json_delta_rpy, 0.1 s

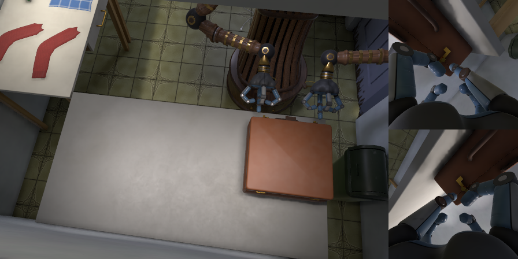R 641 -141 98, 91 0 -41, 41 0 91, 14, tips 0 0 179, 34 0 132, 0 34 132, -34 0 133. L 639 162 97, 91 0 -41, -41 0 -91, 15, tips 0 0 179, 34 0 132, 0 -34 132, -34 0 132. Base. Camera 1275 -350 1477, -33 -7 -94, -14 99 -2

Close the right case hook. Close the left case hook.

{"right": {"position": {"x": -7.7, "y": -3.3, "z": 1.3}, "rotation": {"roll": -0.1, "pitch": 0.4, "yaw": 0.0}}, "left": {"position": {"x": -7.4, "y": 3.1, "z": 1.5}, "rotation": {"roll": -0.2, "pitch": 0.8, "yaw": -0.1}}}
